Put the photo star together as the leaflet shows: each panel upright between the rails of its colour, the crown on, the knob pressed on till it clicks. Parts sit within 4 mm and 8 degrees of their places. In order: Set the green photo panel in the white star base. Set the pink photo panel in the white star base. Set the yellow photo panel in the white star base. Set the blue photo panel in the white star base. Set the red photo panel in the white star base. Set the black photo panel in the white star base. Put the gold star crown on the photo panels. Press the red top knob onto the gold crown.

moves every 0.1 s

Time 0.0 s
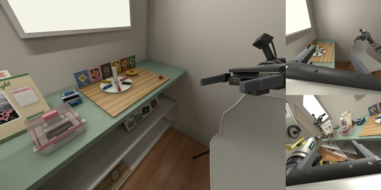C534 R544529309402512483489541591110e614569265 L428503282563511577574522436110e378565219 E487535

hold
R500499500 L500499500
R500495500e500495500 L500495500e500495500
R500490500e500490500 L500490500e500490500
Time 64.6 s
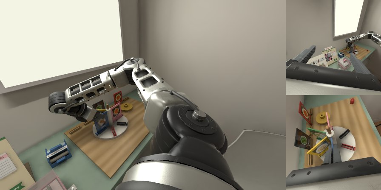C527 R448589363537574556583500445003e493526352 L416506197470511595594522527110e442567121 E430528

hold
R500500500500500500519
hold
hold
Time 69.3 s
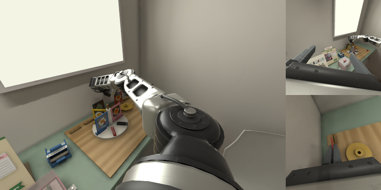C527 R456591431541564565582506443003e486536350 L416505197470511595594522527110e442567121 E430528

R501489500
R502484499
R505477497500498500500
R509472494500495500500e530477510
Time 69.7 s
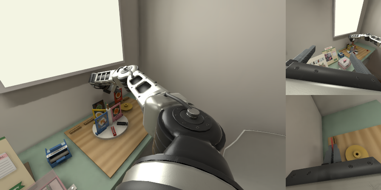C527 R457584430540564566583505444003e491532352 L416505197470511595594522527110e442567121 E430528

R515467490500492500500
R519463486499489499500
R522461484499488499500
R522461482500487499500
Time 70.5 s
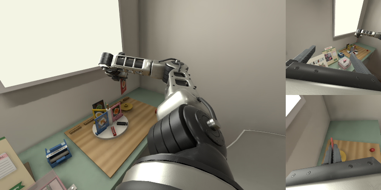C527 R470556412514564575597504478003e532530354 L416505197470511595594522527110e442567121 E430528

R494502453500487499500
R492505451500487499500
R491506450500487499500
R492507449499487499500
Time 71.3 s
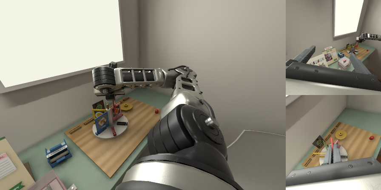C527 R463560368485564576598502518003e538534353 L416505197470511595594522527110e442567121 E430528

R491523471500486499500
R491532485499487499500
R493538497499488499500
R494538504500489500500
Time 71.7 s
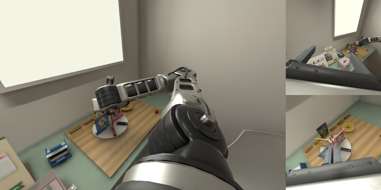C527 R460573360472564571593500537003e540536352 L416505197470511595594522527110e442567121 E430528

R496530506500492500500
R498519504500495500500
R499509502500497500500
hold
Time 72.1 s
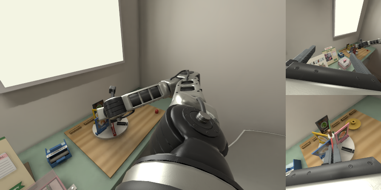C527 R458582361465564569589500545003e544537351 L416505197470511595594522527110e442567121 E430528

hold
hold
R499500500
R499501501
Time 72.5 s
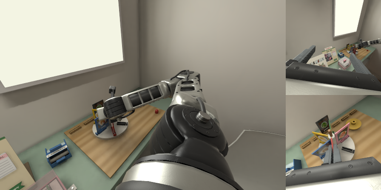C527 R458583361465564568589500545003e544537351 L416505197470511595594522527110e442567121 E430528

R499504502
R499506502
R499508501
R500508500501499500500
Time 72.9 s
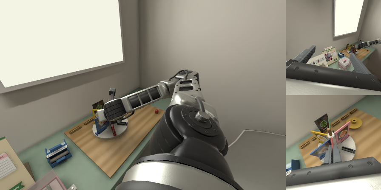C527 R458586362465564568589500545003e543537351 L416505197470511595594522527110e442567121 E430528

R500507500
R500505500500500500500
hold
hold
hold
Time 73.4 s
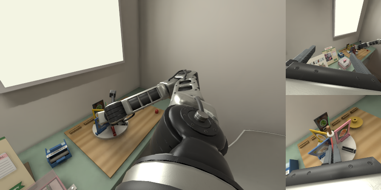C527 R458587362465564569589500546003e542537351 L416505197470511595594522527110e442567121 E430528

R500500499500500500519
hold
hold
hold
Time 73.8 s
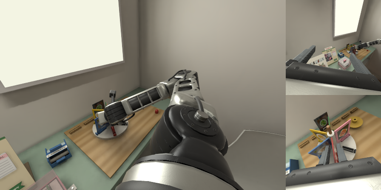C527 R458587362465564569589500546022e542537351 L416505197470511595594522527110e442567121 E430528

R500498500
R501494500
R501487499
R501479498500501500500
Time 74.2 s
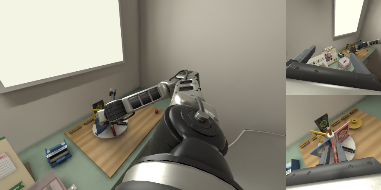C527 R458584362465564569589500546022e543537351 L416505197470511595594522527110e442567121 E430528

R501474499499504500522
R500471502499507500500
R497475507499511500500
R492482514498515500500
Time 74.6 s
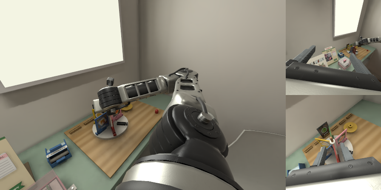C527 R458573363472565571593501536044e539535352 L416505197470511595594522527110e442567121 E430528

R487488520497517500500
R484494524498518501500
R483497527498518501500
R482498527498518501500
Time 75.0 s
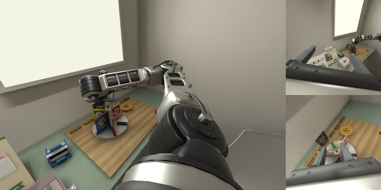C527 R451569373491567573600503509044e525529356 L416505197470511595594522527110e442567121 E430528

R482497527498518501500
R482497527498518501500
R482499525498518501500
R482503523498518501500e463491495
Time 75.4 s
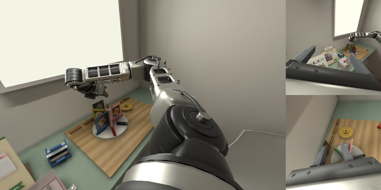C527 R444568384508570571599504485044e509525355 L416505197470511595594522527110e442567121 E430528

R483509521498517501500
R483515518498517502500
R484520514499517502500
R484521512499515502500
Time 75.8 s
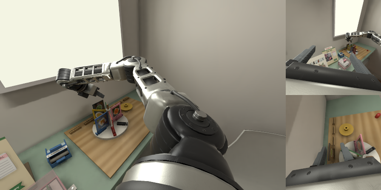C527 R436575393528573563589505455044e492525352 L416505197470511595594522527110e442567121 E430528

R487517509499512502500
R492512506499508501500
R496507504500504501500
hold
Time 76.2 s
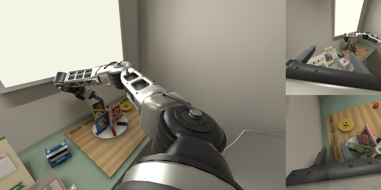C527 R432580396535574557582505443044e482529348 L416506197470511595594522527110e442567121 E430528

R500500500500500500500
hold
hold
R500503501500500500482
R501508502
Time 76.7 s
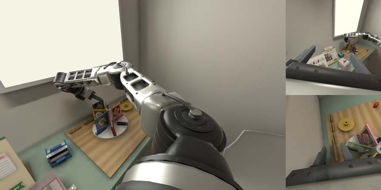C527 R431581396535574557582506443044e482529348 L416505197470511595594522527110e442567121 E430528

R502514502
R502517503
R501518503
R500516502
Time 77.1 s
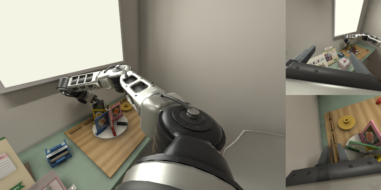C527 R432588397535574557582505443026e481532348 L416505197470511595594522527110e442567121 E430528

R501512502
R501507501
hold
R500501500
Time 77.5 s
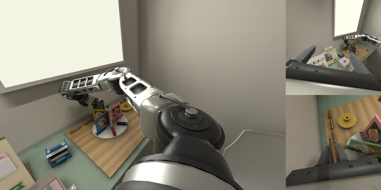C527 R432592398535574557582505443026e481534348 L416505197470511595594522527110e442567121 E430528

R500500500500500500474
hold
hold
hold
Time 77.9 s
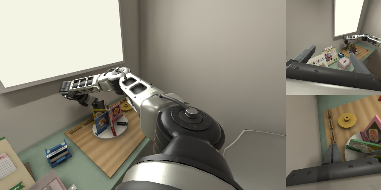C527 R432592398535574557582505443003e481534348 L416505197470511595594522527110e442567121 E430528

hold
R500497500
R500494500
R500488500
R501483499
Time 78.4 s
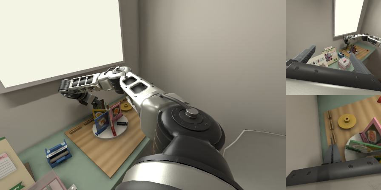C527 R432589398535574557582505443003e481532348 L416505197470511595594522527110e442567121 E430528

R502479498500497500500
R503476497500493500500
R505474497500489500500
R506473496500485500500
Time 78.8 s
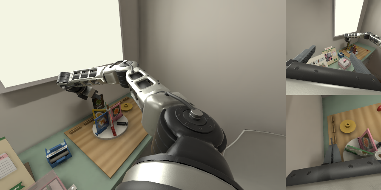C527 R433580397530574560586506449003e488527351 L416506197470511595594522527110e442567121 E430528

R507472495500483499500
R507471494500482499500
R507471494500482499500
R507472494499483499500
